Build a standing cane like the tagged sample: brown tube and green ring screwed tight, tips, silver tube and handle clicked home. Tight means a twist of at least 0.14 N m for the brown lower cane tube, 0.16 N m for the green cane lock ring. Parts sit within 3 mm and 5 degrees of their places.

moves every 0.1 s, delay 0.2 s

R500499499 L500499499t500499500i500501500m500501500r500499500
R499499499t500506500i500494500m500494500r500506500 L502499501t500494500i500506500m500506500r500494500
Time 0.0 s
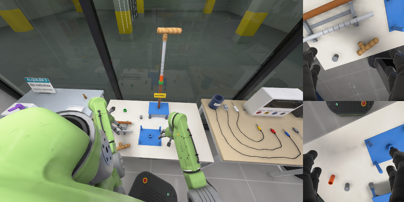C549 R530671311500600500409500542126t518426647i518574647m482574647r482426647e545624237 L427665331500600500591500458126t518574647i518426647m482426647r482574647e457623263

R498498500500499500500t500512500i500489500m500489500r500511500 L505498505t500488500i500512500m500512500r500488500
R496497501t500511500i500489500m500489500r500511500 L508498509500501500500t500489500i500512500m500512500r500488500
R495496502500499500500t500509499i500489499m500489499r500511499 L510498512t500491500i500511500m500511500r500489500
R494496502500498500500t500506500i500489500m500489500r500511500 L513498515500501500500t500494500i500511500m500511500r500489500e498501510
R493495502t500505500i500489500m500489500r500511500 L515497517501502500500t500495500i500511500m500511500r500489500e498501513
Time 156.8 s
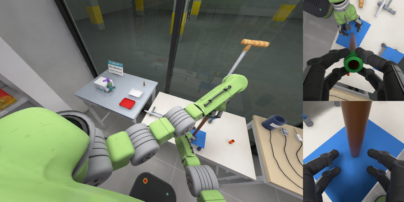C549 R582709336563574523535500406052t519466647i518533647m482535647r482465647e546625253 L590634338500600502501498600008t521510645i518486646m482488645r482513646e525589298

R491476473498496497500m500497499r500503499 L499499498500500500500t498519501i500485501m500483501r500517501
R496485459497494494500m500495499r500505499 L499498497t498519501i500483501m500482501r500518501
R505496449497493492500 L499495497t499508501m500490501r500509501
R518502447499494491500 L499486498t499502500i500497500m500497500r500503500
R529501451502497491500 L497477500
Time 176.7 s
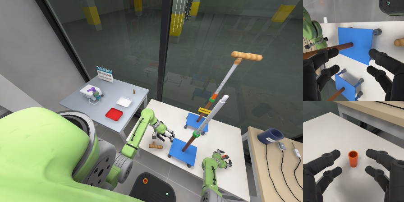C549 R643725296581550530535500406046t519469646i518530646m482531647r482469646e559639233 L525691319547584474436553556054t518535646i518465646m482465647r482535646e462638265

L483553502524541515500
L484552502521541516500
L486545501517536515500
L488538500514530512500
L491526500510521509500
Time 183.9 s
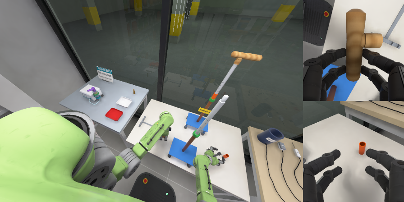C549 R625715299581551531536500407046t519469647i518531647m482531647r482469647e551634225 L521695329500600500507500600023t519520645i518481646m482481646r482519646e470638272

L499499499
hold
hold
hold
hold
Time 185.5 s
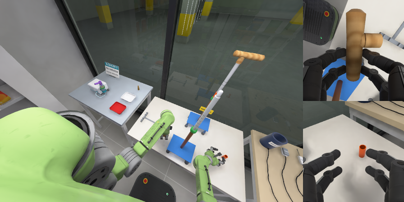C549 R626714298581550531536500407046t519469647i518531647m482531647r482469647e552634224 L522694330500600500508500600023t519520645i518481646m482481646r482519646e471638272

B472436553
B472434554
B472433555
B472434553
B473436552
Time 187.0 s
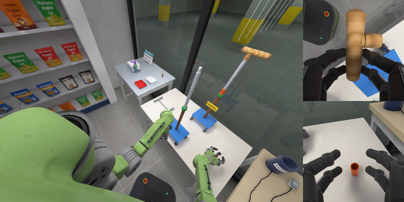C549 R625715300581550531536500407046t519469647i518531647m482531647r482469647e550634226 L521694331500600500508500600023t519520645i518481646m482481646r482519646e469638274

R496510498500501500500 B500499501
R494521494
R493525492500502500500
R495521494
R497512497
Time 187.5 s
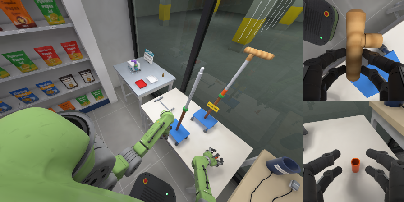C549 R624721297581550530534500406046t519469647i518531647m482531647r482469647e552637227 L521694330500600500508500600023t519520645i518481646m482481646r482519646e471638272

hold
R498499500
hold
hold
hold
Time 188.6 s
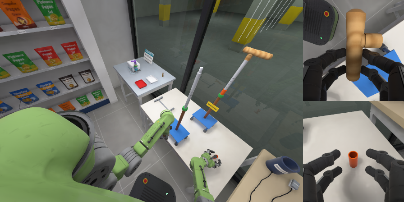C549 R623725297581550529534500406046t519469647i518531647m482531647r482469647e552638228 L521694330500600500508500600023t518520645i518481646m482481646r482519646e470638273

R519511507t500502500i500498500m500498500r500502500
R520511506t500505499i500493499m500493499r500507499
R517509505t500498501i500503501m500502501r500497501
R512507504m500501501
R506504501
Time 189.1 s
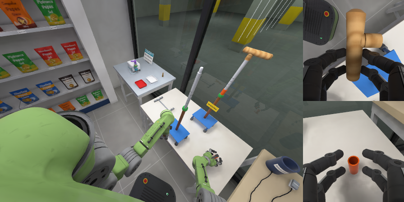C549 R632730300582550529534500406031t519476646i518523646m482523646r482477646e557640236 L521694330500600500508500600023t519520645i518481646m482481646r482519646e470638272

hold
R499499499
R499498500
Rt500503500i500498500m500497500r500502500 L498498500t500472486i500540476m500539477r500459476
Rt500508500i500492500m500495500r500508500 L492494500500498500500t500478490i500532483m500532484r500467483
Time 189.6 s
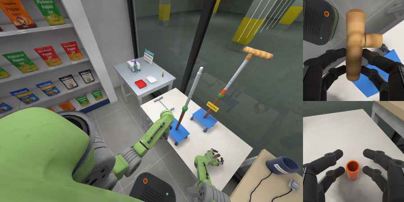C549 R633731300582550529534500406036t519474647i518526646m482525647r482474646e559640238 L521694330500600500508500600023t518520645i518481646m482481646r482519646e470638273

Rt500507500i500495500m500495500r500509500 L484488501500495500500t500482493i500527488m500526489r500472488
Rt500505500i500495500m500495500r500504500 L475482502500493500500t500485494i500523490m500522491r500476490
Rt500504500i500495500m500495500r500504500 L468477503500491500500t500487496i500520492m500519493r500479492
Rt500502499i500496499m500496499r500503499 L463473504500490500500t500488496i500518493m500517494r500481493
Rt500505498i500492497m500491497r500509497 L462472504500489501500t500489496i500516494m500515494r500483493
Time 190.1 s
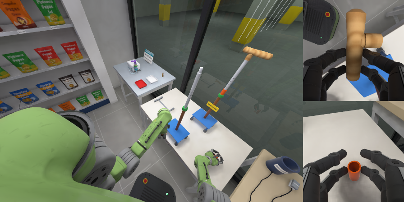C549 R633731300581550529534500406023t519481647i518520646m482520647r482481646e559640238 L514688331500600500500500600024t519521646i518481646m482481646r482520646e466637270

Rt500507497i500489496m500487495r500513495 L465474503500490501500t500489497i500515495m500514495r500484494
L470478503500491501500t500490497i500514495m500513496
L477483502500493501500r500485495
R500498500i500498499 L484488501500495501500t500491497i500513495m500512496
R500488500 L492494500r500486495
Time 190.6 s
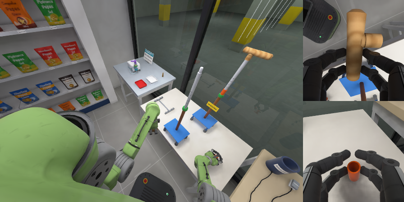C549 R633731300581550529534500406003t519489644i518508643m482518646r482483646e559640238 L497676333500600500483500598025t519522646i518480646m482480646r482520646e462633266

R500476500 L497498500i500513496
R499464501500500499500
R500456503500500497500 Li500512496
R501451509500500494500
R502448514500501492500
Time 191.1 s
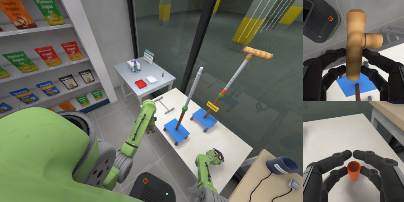C549 R633720301582550529534500406001t519490643i518507642m482518646r482483646e555636232 L494674333499600500480500598026t519522646i518480646m482480646r482520646e462632266

R503446518500501490500
R503446518500501490500
R502445518499500490500
R501445517499500491500
R501445517500501491500
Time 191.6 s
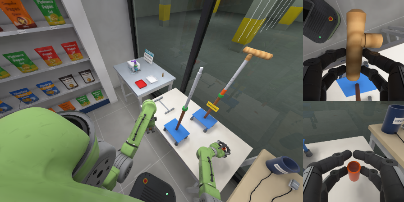C549 R635693309588538528533495406001t519490643i518507642m482518646r482483646e553629230 L494674333499600500480500598026t519522646i518480646m482480646r482520646e462632266

R500445517500501491500
R498445517500501491500
R497446516500501492500
R496445517500501492500
R496445516500501493500e501485510 Le500501500
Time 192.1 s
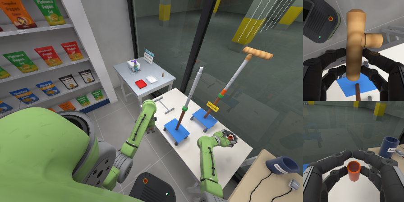C549 R635662319594523527530488405001t519490643i518507642m482518646r482483646e553623232 L494674333499600500480500598026t519522646i518480646m482480646r482520646e462632266

R494445516500501493500
R493445515500501494500
R491446515500501495500
R491445515500501495500e500492512
R489445516499501495500e500496514
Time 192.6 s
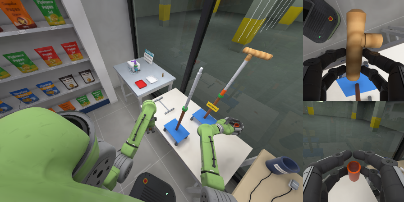C549 R632634327596513525527485405001t519490643i518507642m482518646r482483646e553617237 L494674333499600500480500598026t519522646i518480646m482480646r482520646e462633266

R488445515e500496516
R486445515500500497500
R484446514
R482446514
R480447513499499500500
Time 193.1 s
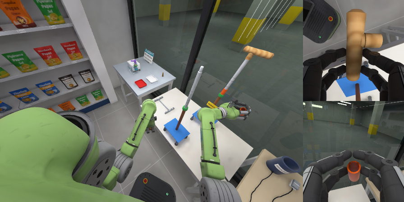C549 R626607335597507525526482405001t519490643i518507642m482518646r482483646e552611245 L494673333499600500480500598026t519522646i518480646m482480646r482520646e462632266

R478448513
R476448513499498501500
R474450513499497503500
R472451513499496505500
R469453512498495506500
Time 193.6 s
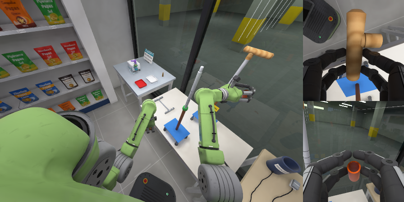C549 R615580342596508526527481406001t519490643i518507642m482518646r482483646e550600254 L494673333499600500480500598026t519522646i518480646m482480646r482520646e462632266

R466454511498493507500
R462457511498491508500
R459460510497490510500
R457464508497487511500
R454468508497484512500
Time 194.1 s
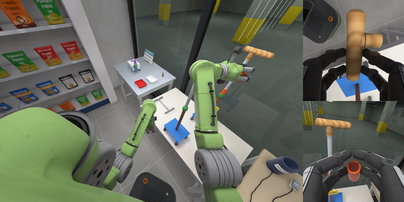C549 R595556350590523538542482411001t519490643i518507642m482518646r482483646e544585262 L494673333499600500480500598026t519522646i518480646m482480646r482520646e462632266

R451475506498482513500
R449479504498480514500 Lm501511497r501487496
R450486502498478514500
R454490500499478513500
R464495499500482511500
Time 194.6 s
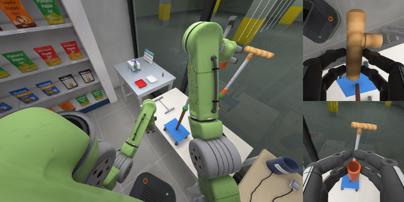C549 R569544354566543562571491430001t519490643i518507642m482518646r482483646e538574265 L494673333499600500480500598026t519522646i518480646m482480646r482520646e462632266

R476497499500487508500
R488499499
hold
hold
hold
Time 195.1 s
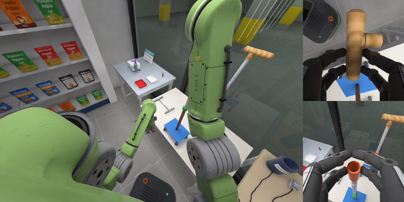C549 R557543355547550572584500445001t519490643i518507642m482518646r482483646e537574265 L494673333499600500480500598026t519522646i518480646m482480646r482520646e462632266

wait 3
R501500497 L501498498
hold
R501499498 L500499498
hold
hold
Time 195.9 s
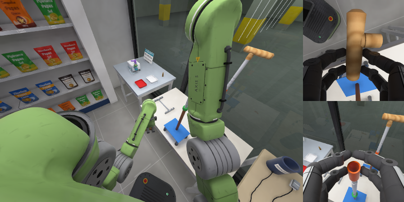C549 R557543355547550572584500445001t519490643i518507642m482518646r482483646e537574265 L494673333499600500480500598026t519522646i518480646m482480646r482520646e462632266

hold
R501500498
R501502499e500504503
R501504499500500501500e500505503
R500505500e500504503
R500505499499500500500e500505503 Le500499501
R501506499e500505502
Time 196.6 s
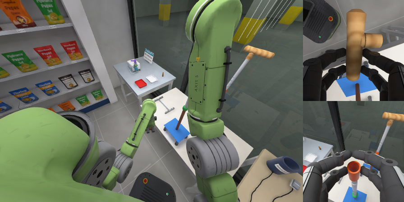C549 R557544355547551572584500445001t519490643i518507642m482518646r482483646e538575265 L494672333499600500480500598026t519522646i518480646m482480646r482520646e462631266

R501505499e501506502 Le500498501
R501505499e501507502 Le500498501
R501505498e501507502 Le500498501
R501505498e501507502 Le500498501
R500504498e500506502 L500499499500500500500e500498501
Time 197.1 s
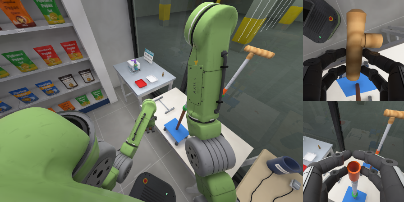C549 R557547355547551572584499445001t519490643i518507642m482518646r482483646e537578266 L494672333500600500480500598026t519522646i518480646m482480646r482520646e462630266

hold
R500501498
hold
hold
R501503498 L501499498
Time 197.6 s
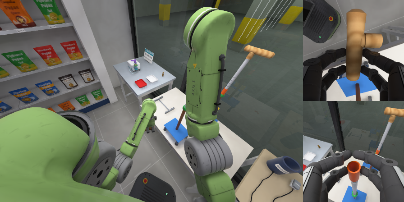C549 R557548355547551572584499445001t519490643i518507642m482518646r482483646e537579267 L494672333500600500480500598026t519522646i518480646m482480646r482520646e462630266

R501508498
R500511498
R500511498
R500510498 L500499499
R501511499
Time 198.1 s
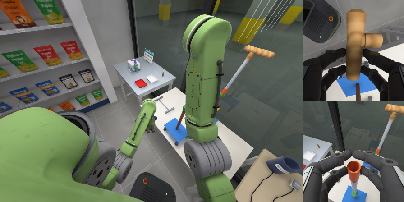C549 R557552355547551572584499445001t519490643i518507642m482518646r482483646e538582266 L494672333500600500480500598026t519522646i518480646m482480646r482520646e462630266

R500516499
R500523500
R501531500
R502536499
R501540499
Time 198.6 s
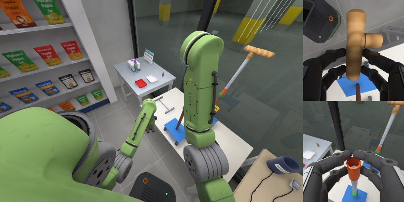C549 R558563355547551572584499445001t519490643i518507642m482518646r482483646e538589263 L494672333500600500480500598026t519522646i518480646m482480646r482520646e462630266

R500540498
R499540498
R499541498
R500541499
R501540499
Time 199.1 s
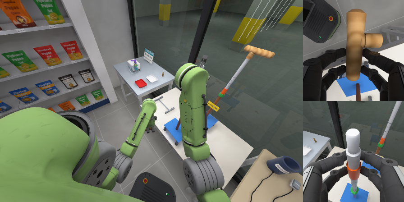C549 R557584355547551572584499445001t519490643i518507642m482518646r482483646e540604256 L494672333500600500480500598026t519522646i518480646m482480646r482520646e462630266

R501541499
R500541499
R500540499
R500539499
R500538499
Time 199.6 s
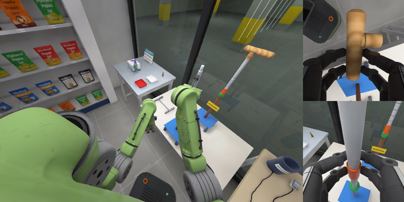C549 R557603355547551572584499445001t519490643i518507642m482518646r482483646e541615249 L494672333500600500480500598026t519522646i518480646m482480646r482520646e462630266

R500534499
R500526499
R500517499
R501512499
R500510499
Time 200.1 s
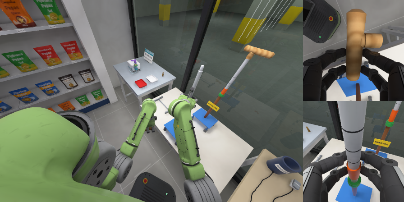C549 R557619355547551572584499445001t519490643i518507642m482518646r482483646e542622243 L494672333500600500480500598026t519522646i518480646m482480646r482520646e462630266

R500507499
hold
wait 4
R500499501
hold
hold
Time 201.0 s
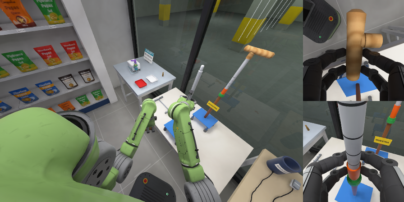C549 R557622356547551572584499445001t519490643i518507642m482518646r482483646e543623243 L494672333500600500480500598026t519522646i518480646m482480646r482520646e462630266

hold
Rt500498501i500502501m500490497r500509497 L500489506500495496500t500483493i501523490m501523490r501476489
Rt500491502i500511503m500499499r500501499 L499477514500490491500t500472487i501537480m501537480r501462479
Rt500483503i500520504m500508500r500491501 L498464523501484487500t500468483i501543474m501543474r501456473
Rt500483502i500521503m500511500r500487501 L498457528501480484500i501543473m501543474r501457473
